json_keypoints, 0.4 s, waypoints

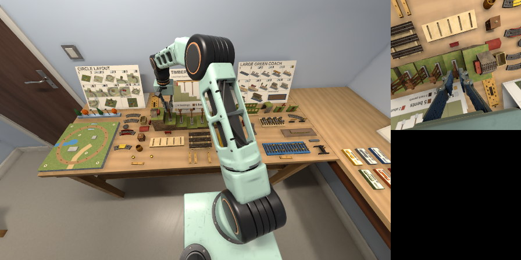R 592 259 149, 1 3 -100, 0 100 3, 18. Base. Camera -5 130 698, 61 -4 -79, -6 -100 0
{"arm": {"points": [591.0, 256.0, 268.5, 592.2, 240.4, 148.1, 592.3, 278.4, 149.1]}, "base": [0.0, 0.0, 0.000]}

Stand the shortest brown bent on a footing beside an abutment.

{"arm": {"points": [590.9, 255.9, 263.0, 592.2, 242.6, 142.6, 592.3, 275.9, 143.5]}, "base": [0.0, -0.1, 0.000]}
